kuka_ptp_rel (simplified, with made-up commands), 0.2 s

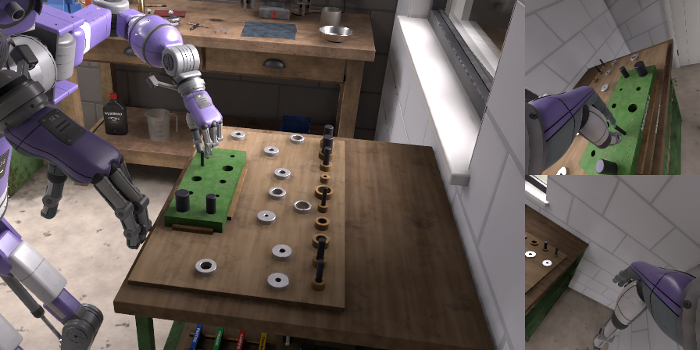R joints 29 116 21 112 104 -67 31, 457 -337 325, 0 0 -100, 100 0 0, 96, tips 15 -12 123, 21 106 124, 4 106 125, -13 107 122. L joints 104 99 -87 134 87 -41 -6, 379 283 81, 5 -2 -100, -77 64 -5, 8, tips 15 -30 125, 15 -63 126, 6 -43 73, -10 -40 66. Torso joints 410. Base. Camera 742 -783 690, -17 84 -51, 97 22 4

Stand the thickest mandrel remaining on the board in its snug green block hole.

L: PTP_REL {A1 1.31, A2 -2.35, A3 3.06, A4 -4.64, A5 2.41, A6 -3.59, A7 0.54}
L: GRIP(11.9)
L: SET_thumb({thumb_x -0.1, thumb_y 4.8, thumb_z 0.0})
L: SET_index({index_x 0.6, index_y -4.6, index_z 0.0})
